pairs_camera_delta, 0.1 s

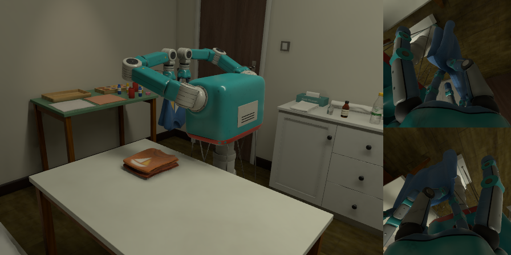R -49 -228 1855, -4 94 34, 92 16 -36, 0, tips 0 -6 122, 76 0 122, 0 6 127, -76 0 122. L -134 -201 1764, -3 94 33, -93 -15 35, 1, tips 0 8 122, 79 0 121, 0 -7 124, -85 0 118. Base. Camera 655, 3 -94 -33

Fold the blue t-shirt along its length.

R: position x=+2 y=+0 z=-1 rotation rx=+0.1 ry=+0.0 rz=+0.1 thumb thumb_x=+0 thumb_y=+15 thumb_z=-9 index index_x=+0 index_y=+0 index_z=+0 middle middle_x=+0 middle_y=-29 middle_z=-20 ring ring_x=+0 ring_y=+0 ring_z=+0 | L: position x=+2 y=-1 z=-1 rotation rx=+0.1 ry=+0.0 rz=+0.1 grip=-1 thumb thumb_x=+0 thumb_y=-14 thumb_z=-9 index index_x=+0 index_y=+0 index_z=+0 middle middle_x=+0 middle_y=+25 middle_z=-18 ring ring_x=+0 ring_y=+0 ring_z=+1 | base forward=-55 left=+0 turn_left=+0.0
